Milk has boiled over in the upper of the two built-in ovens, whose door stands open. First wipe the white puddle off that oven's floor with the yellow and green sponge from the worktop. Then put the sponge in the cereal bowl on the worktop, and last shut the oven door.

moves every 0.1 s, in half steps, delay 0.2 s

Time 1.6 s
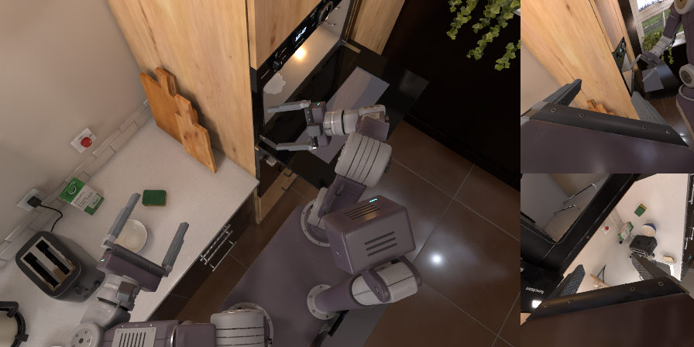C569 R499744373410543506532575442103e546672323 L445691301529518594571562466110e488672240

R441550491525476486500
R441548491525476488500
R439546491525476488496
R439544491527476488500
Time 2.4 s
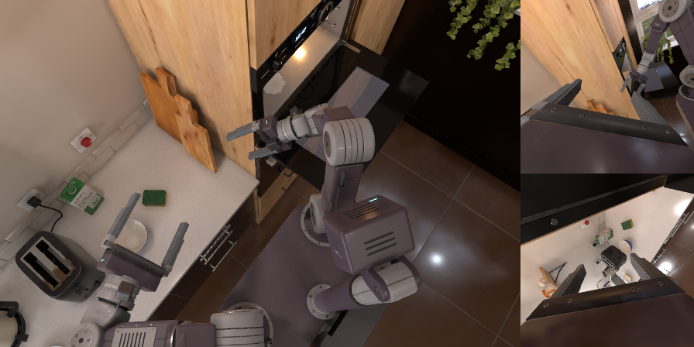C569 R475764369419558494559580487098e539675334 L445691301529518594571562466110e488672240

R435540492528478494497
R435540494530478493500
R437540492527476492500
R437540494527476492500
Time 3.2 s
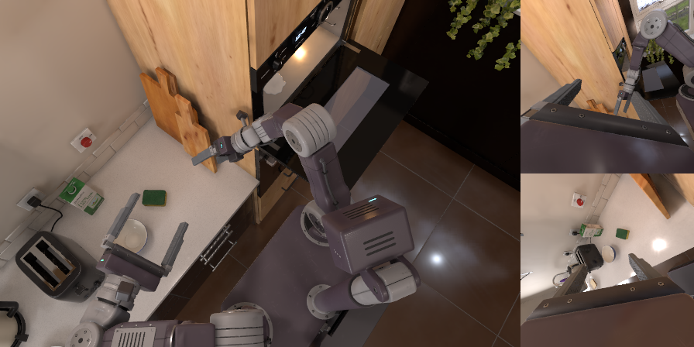C569 R448782365430571491562567541092e519682343 L445691301529518594571562466110e488672240

R432536502526474496497
R430536504526476498500
R430536504526474500500
R430536504526474500500
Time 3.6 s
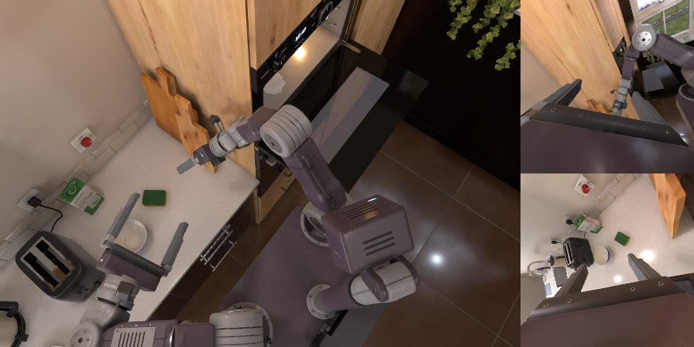C569 R433791365434575492553554565089e507689346 L444691301529518594571562466110e488672240

R428536504526474500500
R428538504526474500500
R430538504526474502500
R432538504526474502500
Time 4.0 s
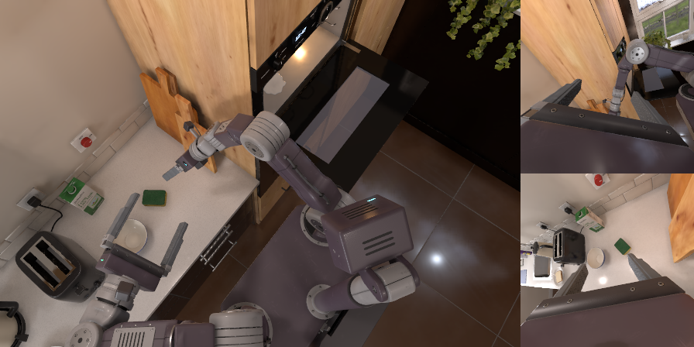C569 R418800366437577493538539584089e496700347 L444691301529518594571562466110e488672240

R432536506526474504500
R430536506526472504500
R432536506526474504500
R436536506526476504500
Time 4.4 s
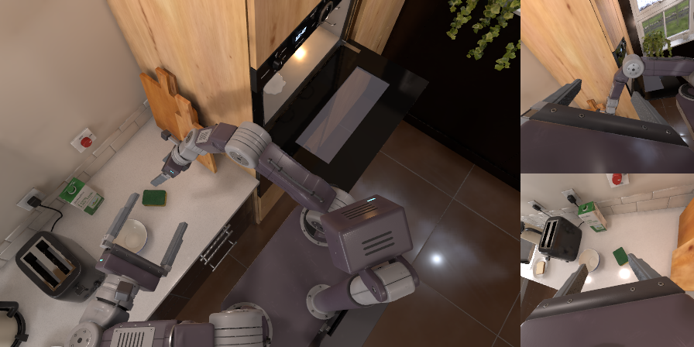C569 R403809366438578494519522596089e487713347 L444691301529518594571562466110e488672240

R438534504527476506500
R450526502521480506500
R464518503514486505500
R480508504510494503500
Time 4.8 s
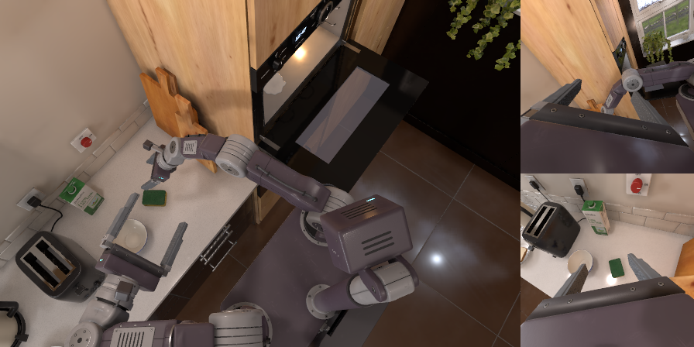C569 R391817367437578497500504600089e480727346 L444691301529518594571562466110e488672240

R492502503
R500496502500500502500
hold
hold
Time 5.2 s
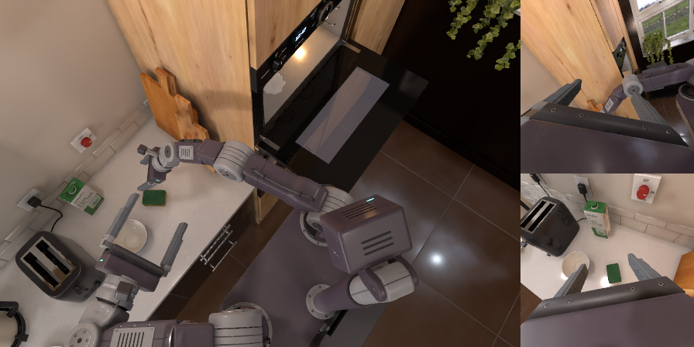C569 R388818367436577498497500600089e479730345 L444691301529518594571562466110e488672240

hold
hold
L504498500
R504498500 L508496499
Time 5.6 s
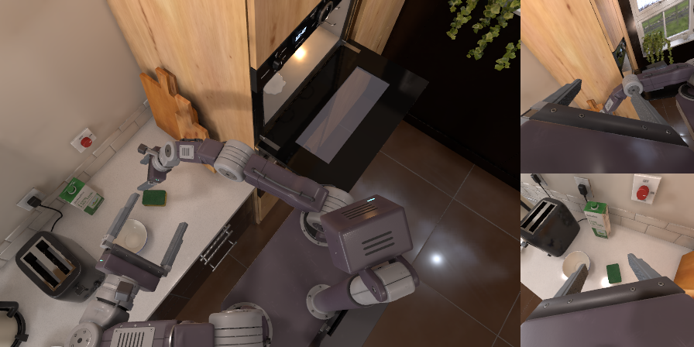C569 R388818367436577498497500600089e479730345 L444691301529518594571562466110e488672240

hold
R504496500
hold
hold
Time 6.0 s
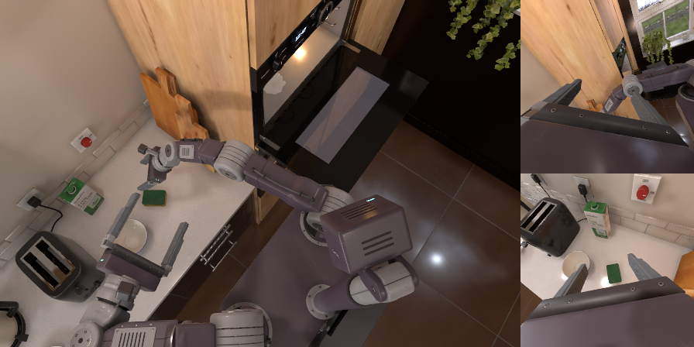C569 R388818367436577498497500600089e479730345 L445691301529518594571562466110e488672241

L502500498
R504504500e500506500 L502506498e500506500
R504516500e500516500 L504516500e502516500
R502526500e500528500 L504526500e502528500
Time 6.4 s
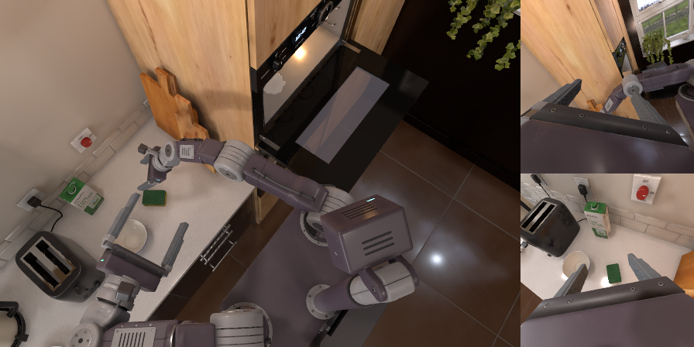C569 R388818367436577498497500600089e479730345 L445692301529518594571562466110e488672240

R502536500e500538500 L504536500e500538500
R502546500e500546500 L504546500e500542500
R502550500e498550500 L504550500e500542500
R502544500e500544500 L502544500e500542500
